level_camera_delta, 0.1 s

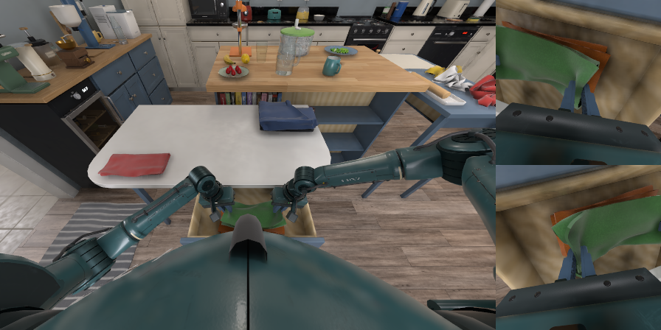R 114 584 286, -24 97 3, -97 -24 0, 11. L -78 582 287, 25 97 4, -97 25 1, 13. Base. Head 0 49. Camera 1340, 0 75 66, 100 0 0

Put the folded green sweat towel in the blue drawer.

R500506499500500500495 L500506498500500500495 B500500500
